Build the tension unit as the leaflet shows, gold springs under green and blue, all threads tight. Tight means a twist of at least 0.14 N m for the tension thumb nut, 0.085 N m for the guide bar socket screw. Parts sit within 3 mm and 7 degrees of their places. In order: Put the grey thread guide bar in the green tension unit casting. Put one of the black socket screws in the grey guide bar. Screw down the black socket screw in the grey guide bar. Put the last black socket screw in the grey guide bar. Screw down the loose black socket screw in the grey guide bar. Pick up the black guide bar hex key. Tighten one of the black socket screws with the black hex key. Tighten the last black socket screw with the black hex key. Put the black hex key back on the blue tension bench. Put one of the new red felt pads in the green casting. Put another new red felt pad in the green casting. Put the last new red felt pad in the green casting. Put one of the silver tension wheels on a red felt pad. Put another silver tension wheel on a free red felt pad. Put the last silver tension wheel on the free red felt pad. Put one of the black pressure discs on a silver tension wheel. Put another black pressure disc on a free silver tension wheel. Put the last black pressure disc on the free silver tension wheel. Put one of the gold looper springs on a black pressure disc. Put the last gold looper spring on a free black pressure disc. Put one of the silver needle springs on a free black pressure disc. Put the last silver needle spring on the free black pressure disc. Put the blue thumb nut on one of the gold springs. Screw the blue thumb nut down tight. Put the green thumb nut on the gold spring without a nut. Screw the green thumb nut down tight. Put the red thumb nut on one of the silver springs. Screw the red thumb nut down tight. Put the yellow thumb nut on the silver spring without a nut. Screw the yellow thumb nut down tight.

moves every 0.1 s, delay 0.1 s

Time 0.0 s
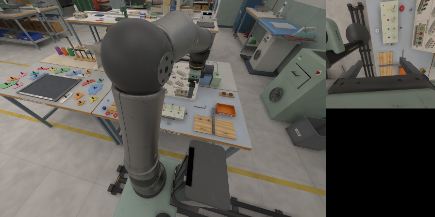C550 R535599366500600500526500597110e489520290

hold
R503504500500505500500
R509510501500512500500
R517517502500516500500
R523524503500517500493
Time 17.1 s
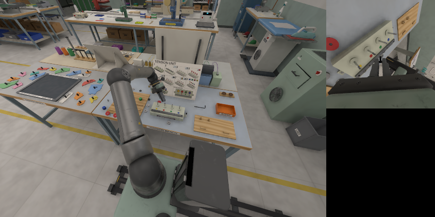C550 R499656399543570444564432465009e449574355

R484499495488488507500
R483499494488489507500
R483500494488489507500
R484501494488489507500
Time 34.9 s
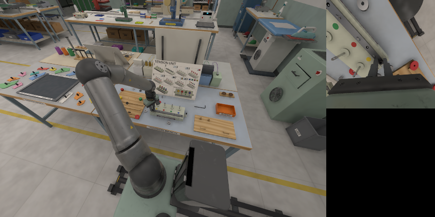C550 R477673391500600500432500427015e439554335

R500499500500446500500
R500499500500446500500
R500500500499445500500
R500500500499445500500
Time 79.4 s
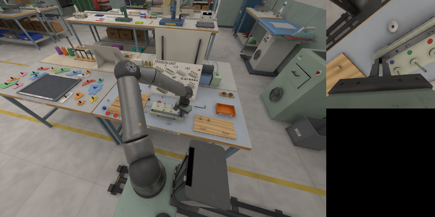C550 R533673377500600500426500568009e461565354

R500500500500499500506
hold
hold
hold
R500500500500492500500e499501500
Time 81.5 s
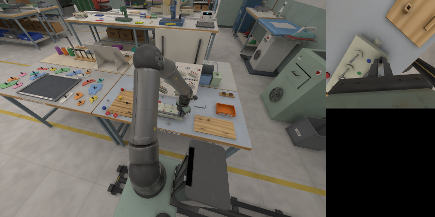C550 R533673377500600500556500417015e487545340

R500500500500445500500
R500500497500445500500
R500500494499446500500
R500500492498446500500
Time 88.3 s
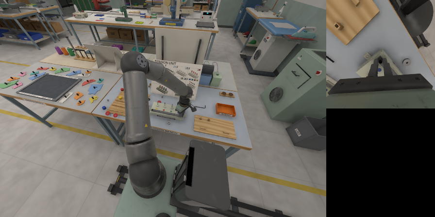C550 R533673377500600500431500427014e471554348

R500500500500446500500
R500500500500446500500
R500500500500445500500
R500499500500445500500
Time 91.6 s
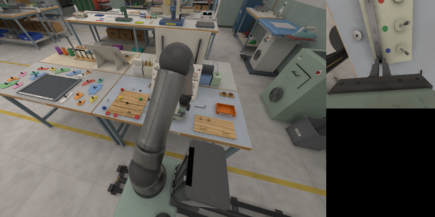C550 R533672377500600500533499594008e506541330

R500501500500555500500
R500501500500555500500
R500501500500554500500
R500501500500554500500
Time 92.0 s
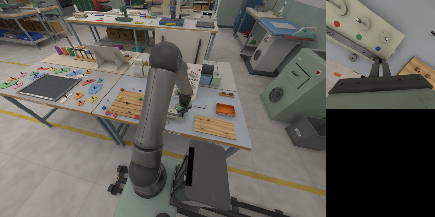C550 R533672377500600500596500529008e499542334

R500501500500554500500e479506511
R500501500500554500500
R500501500500554500500
R499501500500554501500
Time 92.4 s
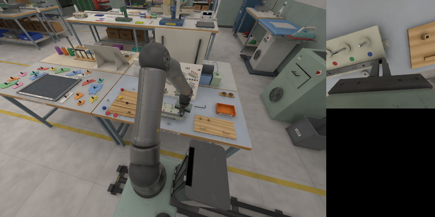C550 R533672377500600500586500449008e490544338

R499501500500554500500
R499501500500554500500
R499501500500555500500
R499501500500555501500
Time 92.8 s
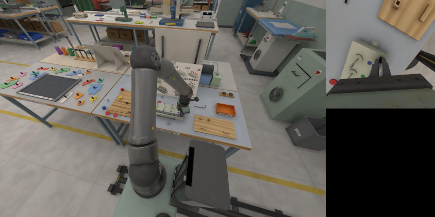C550 R533672377500600500520500402008e482547342

R499501500500554500500
R499501500500554500500
R499501500500554500500
R499501500500554501500
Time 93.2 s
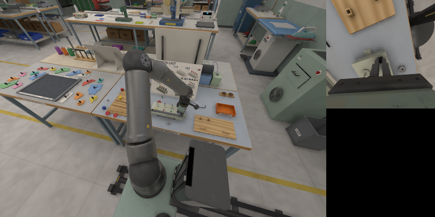C550 R533672377500600500441500419008e474552347

R499501500500554501500
R499501500500555500500
R500501500500555500497
R500502500500554500500
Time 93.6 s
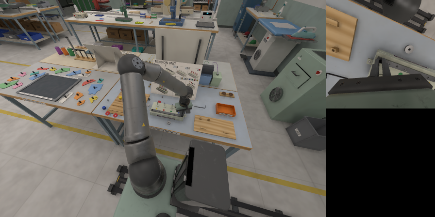C550 R533672377500600500401500490008e466559350

R500502500499555500500e484519509
R500502500499547500500
R499502500500525500500
hold
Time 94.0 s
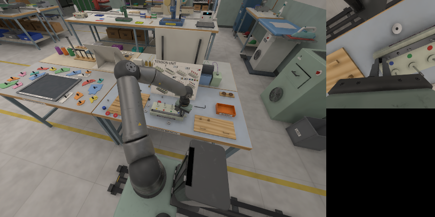C550 R534672377500600500422500563009e460566354

hold
R500500500500500500500
hold
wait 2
R500500500500499500515
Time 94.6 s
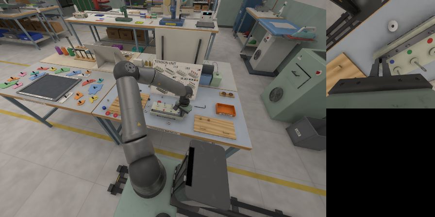C550 R534672377501600500427500568009e460566354

R500500500500500500506
R500500500500500500493
R500500500500500500493
hold
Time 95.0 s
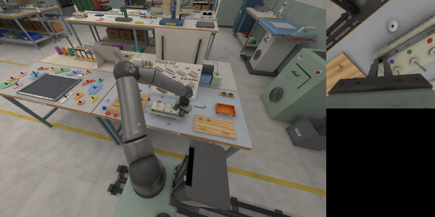C550 R534672377501600501427500568016e460566354

R500497500500497500500
R500492499500494501500
R500491499499490501500
R502494501499485500500
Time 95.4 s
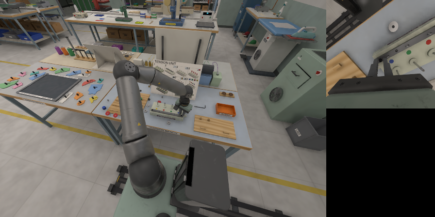C550 R534671377500600501424500565015e460565353

R504495503500482500500
R506496503500482500500
R508497503500482500500
R509497504500482500500
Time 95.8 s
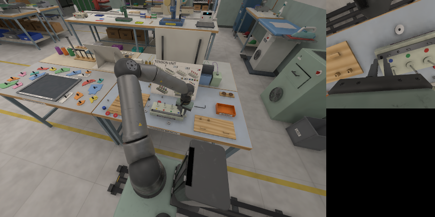C550 R535668378500600500410500544015e463562352

R510497505500482500500
R511498505500482500504
R512498506500482500500
R512499506500482500500
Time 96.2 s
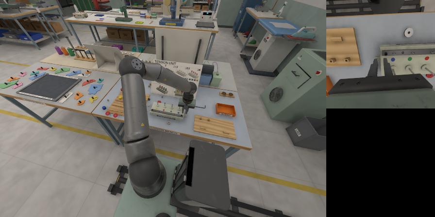C550 R540667380500600500402500517019e468561352

R512499506500482500500
R513499506500482500500
R513499507501482500500
R512499506501482500500
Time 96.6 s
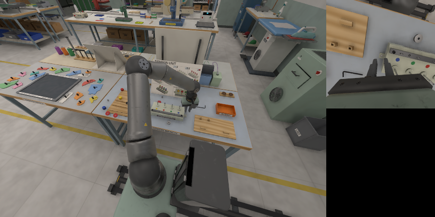C550 R545667383500600500401500489019e474560353

R512499506500482500500e511503503
R513499506500482500500
R512500506500482500500
R512500506500482500500
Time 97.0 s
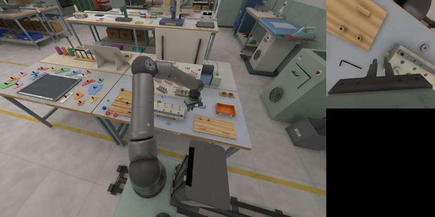C550 R551666385500600500407500462019e480561353

R512500506500483500500
R512500506500483500500
R512500506500482500500
R513500506500482500500
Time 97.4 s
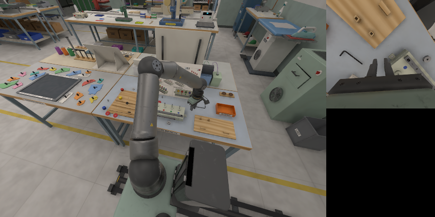C550 R555666388500600500419500441019e486562354

R512500506500482500500
R512500506500482500500
R512501507501482500500
R513500507501482500500
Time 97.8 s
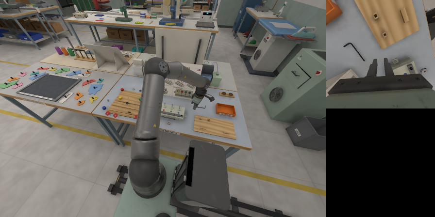C550 R561666391500600499441499419019e492563354

R513500507500482500500
R512500507500482500500
R511501507500482500500
R512501506500482500500
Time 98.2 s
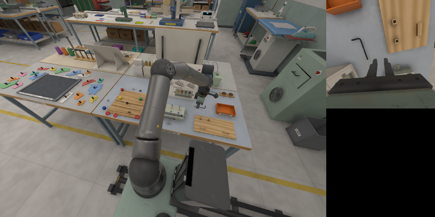C550 R566667393500600500462500407019e498565354

R512501507500482500500
R512500507500483500500
R512501507500482500500
R512501507501482500500
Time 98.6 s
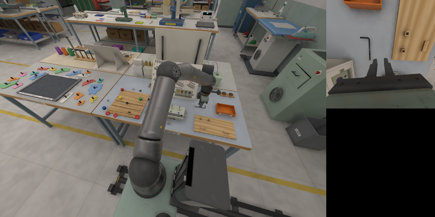C550 R572667397500600500492500400019e504567354

R511501507501482500500
R511501507500482499500
R511502508500482500500
R512501508500482500500
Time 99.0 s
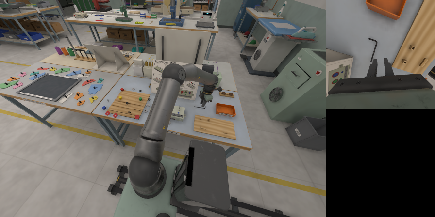C550 R577667399500600500517500401019e510570353

R511502508500482500500
R511502509500482500500
R511502509500482500500
R511503507500483500500
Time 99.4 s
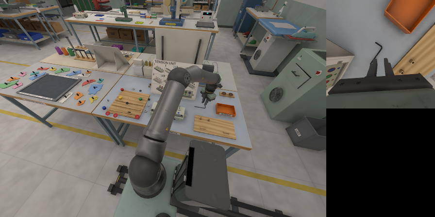C550 R581668403500600500544500410019e516574353

R509503507501483500500
R509503507501482500500
R508504506500482500500
R507504506500482500500
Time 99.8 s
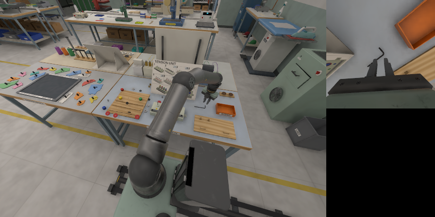C550 R586669407500600500569500428019e521578353

R506504505500482500500
R505505504500482499500
R503505503500482499500
R502505502500482500500
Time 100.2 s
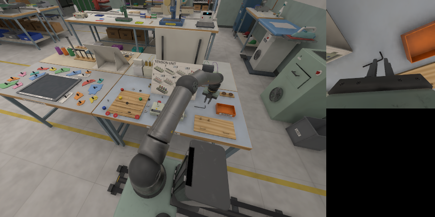C550 R589671409500600500586500449019e525582352

R502505501500484500500
R501505501501485500500
R500504500501490500500
R500502499500496500500
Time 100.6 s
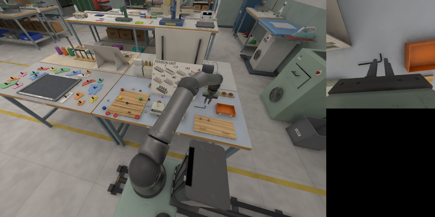C550 R590673409500600500595500470019e527584352

R500500500
hold
hold
R500507501
